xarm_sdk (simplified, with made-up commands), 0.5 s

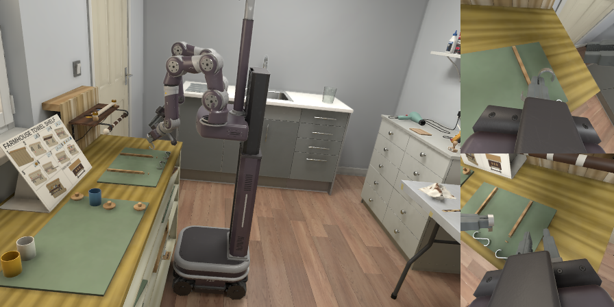R 415 -142 149, 57 46 -69, 61 -79 -2, 26. L 392 13 121, 57 -51 -64, -53 -83 19, 1. Base. Camera 35 1681 739, -4 -93 -37, -99 1 10
right.set_servo_cartesian([414.6, -141.8, 148.8, -177.9, -46.7, 35.8])
right.set_gripper_position(232)
left.set_servo_cartesian([392.3, 13.3, 121.2, 163.7, -48.3, -20.6])
left.set_gripper_position(13)
base.move(0.0, 0.0, 0.0)

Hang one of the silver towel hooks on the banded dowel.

right.set_servo_cartesian([380.7, -107.9, 141.4, -158.0, -39.5, 19.0])
left.set_servo_cartesian([410.5, -61.5, 145.0, 119.1, -41.4, 14.1])
left.set_gripper_position(0)
